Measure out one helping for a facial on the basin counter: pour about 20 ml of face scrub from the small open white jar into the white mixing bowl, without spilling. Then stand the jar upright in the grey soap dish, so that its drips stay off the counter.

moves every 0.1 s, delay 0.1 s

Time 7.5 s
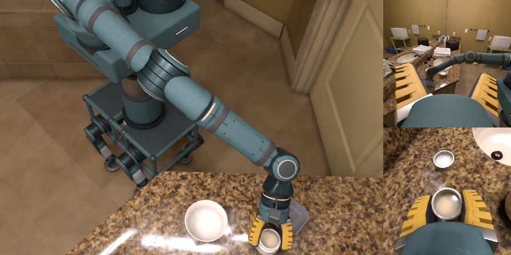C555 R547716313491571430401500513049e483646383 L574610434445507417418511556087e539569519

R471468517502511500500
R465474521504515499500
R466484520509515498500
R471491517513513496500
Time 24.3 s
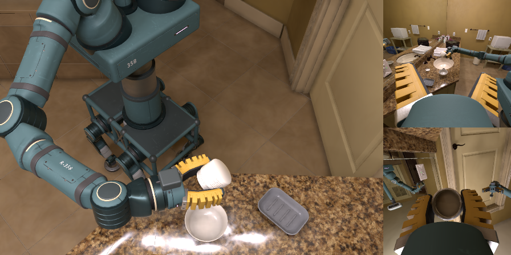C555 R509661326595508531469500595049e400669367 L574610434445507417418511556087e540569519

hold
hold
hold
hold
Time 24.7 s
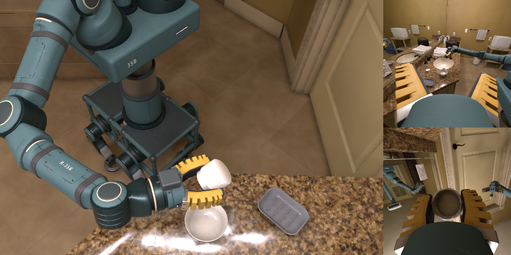C555 R509661326595508531469500595049e400669367 L574610434445507417418511556087e540569519

R500502501498500504500
R501493501498500507500
R500433499498500506500
R500387499
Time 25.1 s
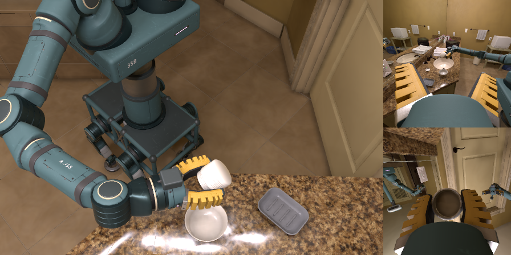C555 R509661326594513531469500595049e399666366 L574610434445507417418511556087e540569519

R500469502
R501594501e500558511
R500676496e508606523
R500659497
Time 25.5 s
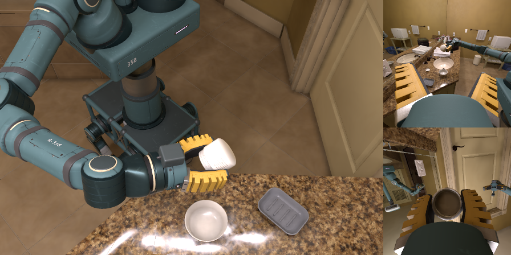C555 R509653327594517530469501595049e399660364 L574610436445507417417511555087e540569519

R500536503
R500404504
R499326501e486402473
R500341502
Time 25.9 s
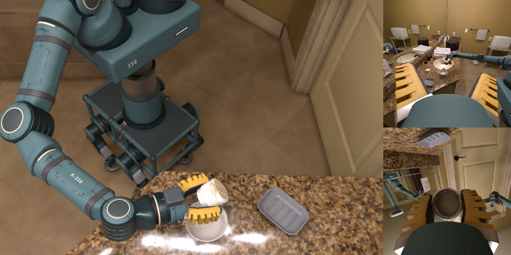C555 R509673326594515530469500595049e400671367 L574610434445507417418511556087e539569519

R501461501
R501594499
R499671497
R499657499e517587526
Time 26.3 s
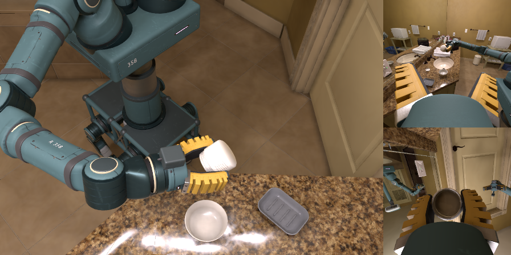C555 R509653327594517531469501595049e399660364 L574610435445507417417511555087e540569519

R501534502
R501405503
R499328500
R499343502e497409482
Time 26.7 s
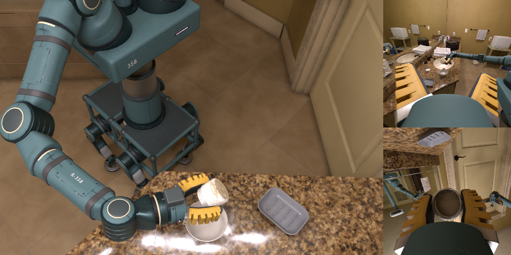C555 R509672326594515530469500595049e400671367 L574610434445507417418511556087e540568519

R501466501e501485497
R501595499
R499672496
R499659499
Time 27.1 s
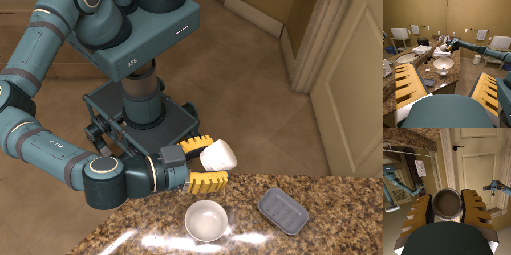C555 R509653327594517531469501595049e399660364 L574610435445507417417511555087e540569519

R500537503
R501402502e488450485
R499326500
R499339502
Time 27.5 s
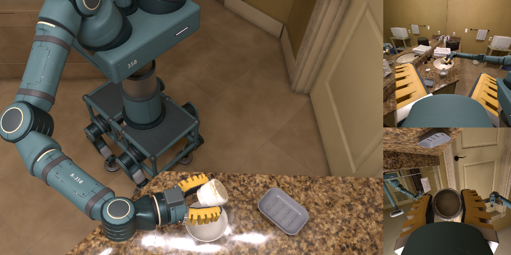C555 R509673326594515530469500595049e400672367 L574610434445507417418511556087e539569519

R501465501
R501595499
R499673496e507604523
R499657498
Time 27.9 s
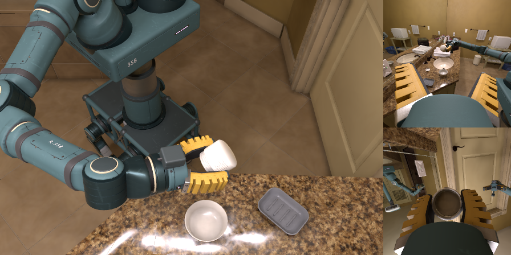C555 R509654327594517531469501595049e399660364 L574610435445507417417511555087e540569519

R501541503
R501401502
R499326500e487402473
R499343503
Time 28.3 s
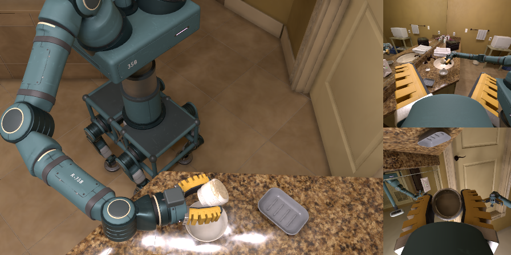C555 R509672326594515530469500595049e400671367 L574610434445507417418511556087e539569519

R501463501
R501595498
R499672496
R499659499
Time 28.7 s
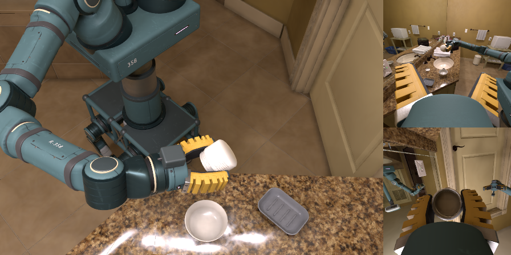C555 R509653327594517531469501595049e399660364 L574610435445507417417511555087e540569519

R500534503e504520507
R501402503
R499326500
R499340502
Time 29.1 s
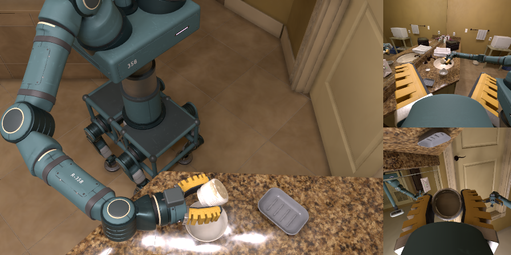C555 R509673326594515530469500595049e400672367 L574610434445507417418511556087e540568519

R500463501
R501594499e500562512
R499673496
R500661499
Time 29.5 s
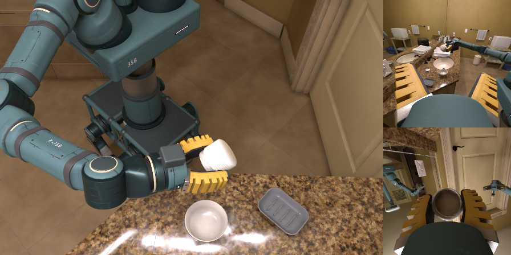C555 R509653327594517530469501595049e399660364 L574610435445507417417511555087e540568519

R500534502
R501414503
R499397502
R499459503
